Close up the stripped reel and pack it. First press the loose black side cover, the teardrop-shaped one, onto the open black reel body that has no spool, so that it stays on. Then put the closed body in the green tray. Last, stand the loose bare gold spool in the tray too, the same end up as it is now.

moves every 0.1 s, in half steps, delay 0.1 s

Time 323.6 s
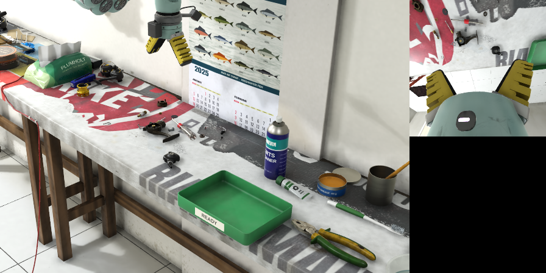C527 R479638623501600500570500429087e446591600

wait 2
R502502498500498500500
R503504494498494500500
R504506488496490501500e500502502
R504508482494486501500e499500504
R507512479494482501500e500502502
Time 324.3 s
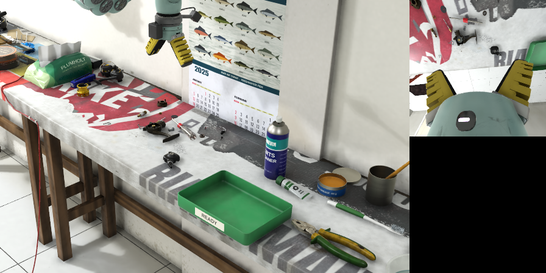C527 R480639622500600499573499431087e446591600

R508514475494478503500e500504502
R506516471491474505500e499504504
R505518466489470505500e500504502
R503520462489466507500e500504502
R500522458488464511500e499506504
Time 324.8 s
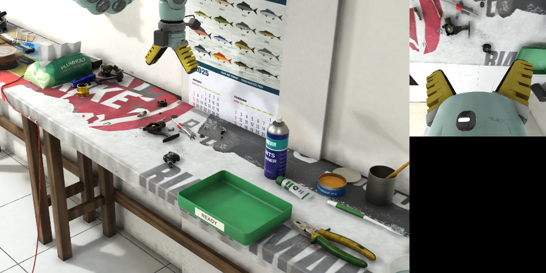C527 R481643615499600491585497448087e446592601

R498520455490462513500e499506506
R494522455490460515500e499506506
R490522454492456517500e499506506
R486522454491454521500e499506506
R482522453493454523500e499506506
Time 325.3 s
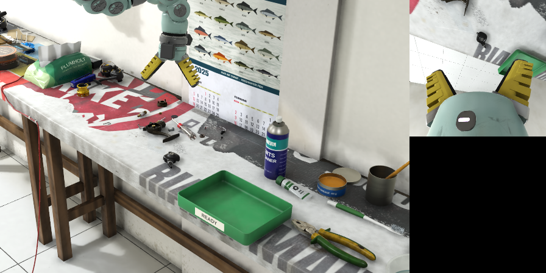C527 R481649604492598481598504480087e446593602

R480520457497452524500e499504508
R476520458498452526500e499504508
R473518462502452529500e501506510
R470516466504454531500e503506510
R468516469506454531500e503506510
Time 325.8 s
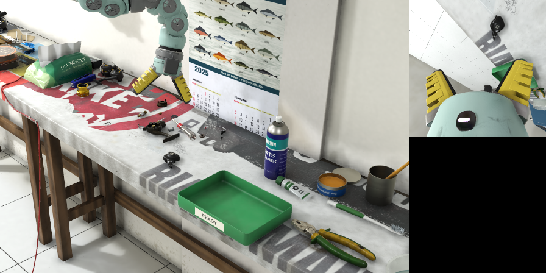C527 R475654592480594472594526521087e446595604

R467514473508454531500e501504510
R469514479512458530500e502504512
R473514488517462525500e502502512
R482516499522464517500e500500512
R498520516527470506500e500498512
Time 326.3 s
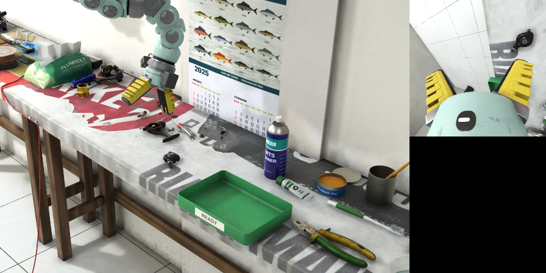C527 R467658586467589470570545556087e447596607

R519522537534480491500e500494514
R542518546534492474500e498490514
R552510544529502466500e496490512
R556502534523508465500
R547496525516510470500
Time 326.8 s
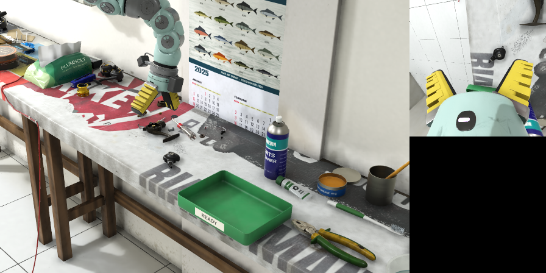C527 R473663594481598489563520575087e447595610

R540492518512508475500
R527494512508506483500
R518496504506504489500
hold
hold
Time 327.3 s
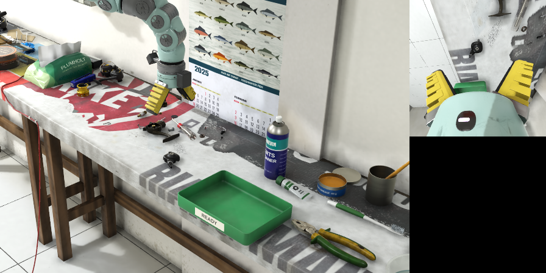C527 R482662598500600500569500572087e446593610

hold
R500504502
R500516502e501514504
R500532500e501532504
R498546498e502546502
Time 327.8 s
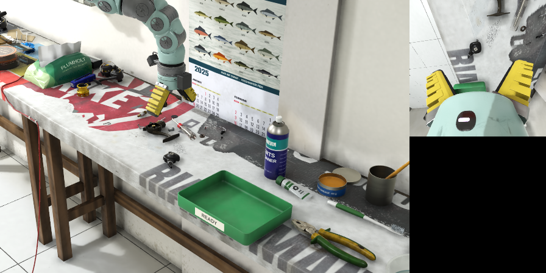C527 R482664598500600501569499572087e446594611

R500556498e500552498
R500556500e500552498
R500550500e500548498
R500542500e500542500
R502540500e500540500
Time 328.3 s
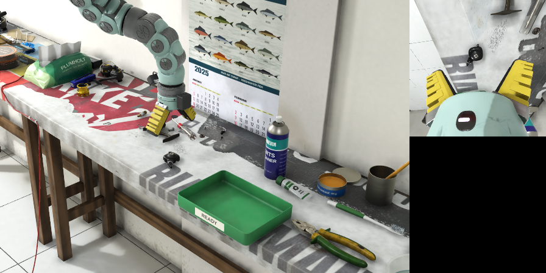C527 R482677598500600500569500572087e446607611

R502538500e500540500
R500540500e500540500
R500536500e500538500
R500526500e498532502
hold
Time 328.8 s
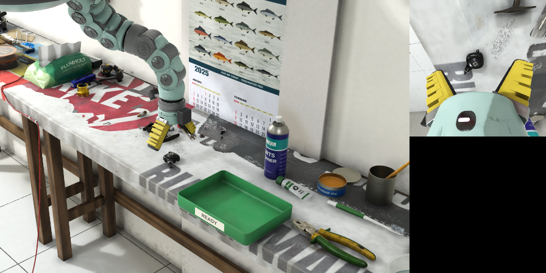C527 R482687598500600500569500572087e446617611

hold
hold
hold
hold
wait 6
R496504497498502500460
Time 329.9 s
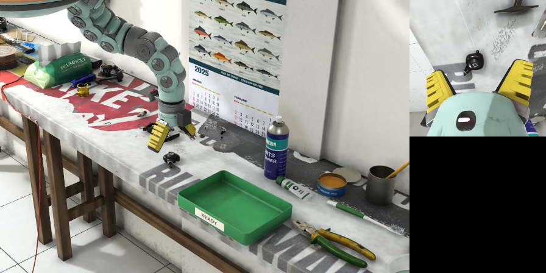C527 R482688598500600500569500572087e446619611

R494508497498504502460e493506493
R492514497500504502460e492510487
R494516497e492512487
R496518499500502500460
R498518500500502500464
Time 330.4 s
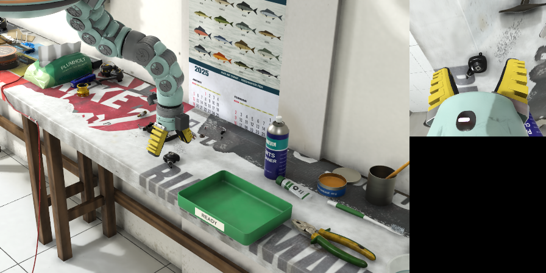C527 R481691598499600500571501570074e445621609

R500518500
R500518500
R500516500
R498514498
R498512500
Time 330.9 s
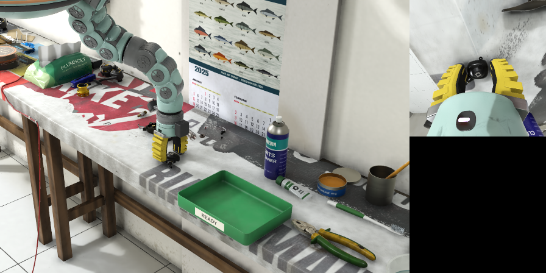C527 R481695598499600500572501570043e445624608

R498510502
R500506502
R498506500500500500496
hold
hold
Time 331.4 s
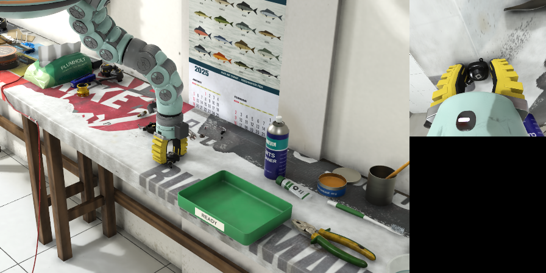C527 R481696598500600500572500570043e445624607

hold
hold
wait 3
R498508500500500500490
R498508500500500500490
R498508500500500500490
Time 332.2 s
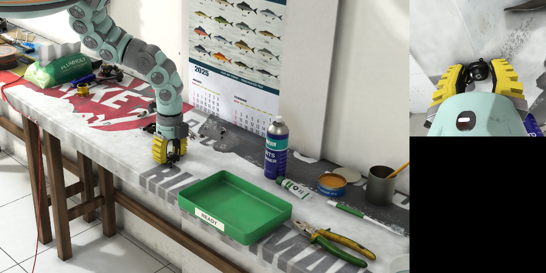C527 R481696598500600499572500570042e445624607

hold
hold
hold
hold
R498510500500500502507e509500509
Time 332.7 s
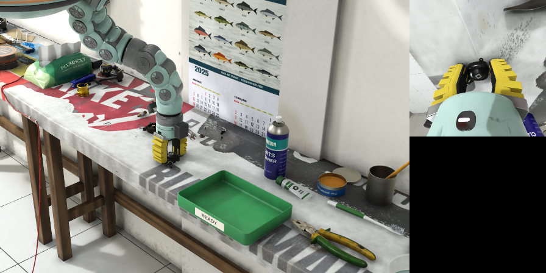C527 R481696598500600499572500570039e445624607

Re514498518
R500508500e515496522
R500506500e512496518
R500502500500500500500e510494516
R498496500e505494511
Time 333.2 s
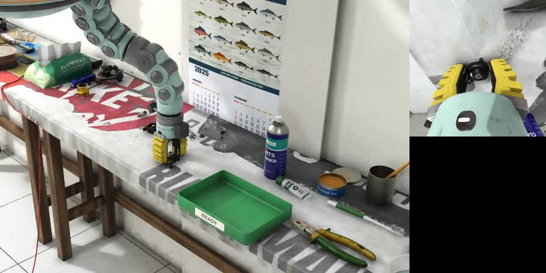C527 R481696598500600499572501570039e447623611

R498492500e501494508
R500488500e499492504
R502486500e499492504
R502482500e499490504
R500478500e495486505
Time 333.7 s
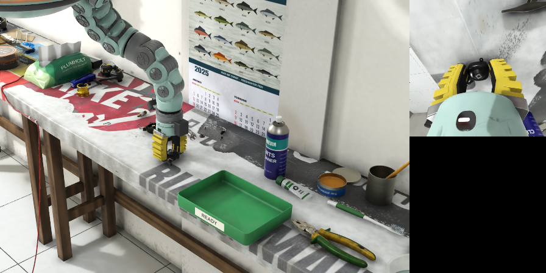C527 R480694598500600499572501570039e448621613

R502470500e497482506
R502464500500498500500e499476510
R500468500e504476513
Re505486509
hold
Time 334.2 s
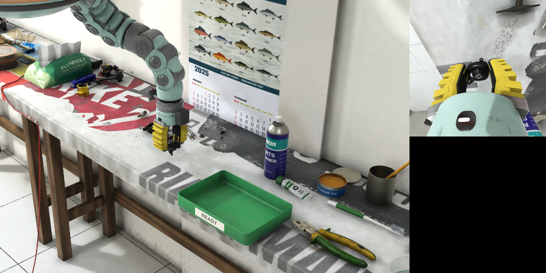C527 R481686598500600499571500570039e447616615

R498500500
hold
hold
R512496514
R526492528e515498506
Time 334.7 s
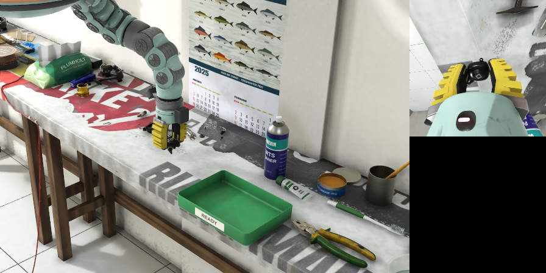C527 R480686598500600499571501570039e447616616

R544488545500498500500e523498507
R551482558e532492517
R538472572502498500500e521482523
R515464581502498500500e498480518
R480462574500496500500e468476510
